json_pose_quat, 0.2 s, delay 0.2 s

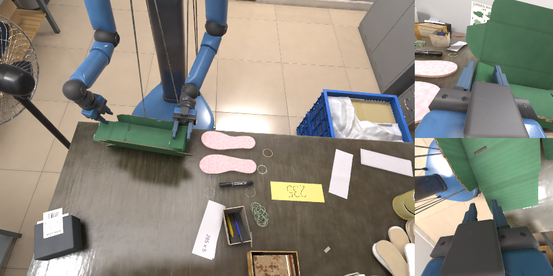R 407 -205 30, -14 17 -97, 95 -26 -18, 36. L 500 133 75, 100 -5 -3, -5 -100 -1, 46. Base. Camera 980 226 973, -47 1 -88, -6 100 5
{"right": {"position": [0.407, -0.205, 0.030], "rotation": [0.113, -0.794, -0.597, 0.004], "gripper": 0.036}, "left": {"position": [0.500, 0.133, 0.075], "rotation": [0.017, 0.718, -0.021, 0.696], "gripper": 0.046}, "base": [0.000, 0.000, 0.000]}

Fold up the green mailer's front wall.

{"right": {"position": [0.436, -0.201, 0.036], "rotation": [0.179, -0.925, -0.334, 0.009]}, "left": {"position": [0.500, 0.134, 0.068], "rotation": [0.017, 0.714, -0.015, 0.699]}}
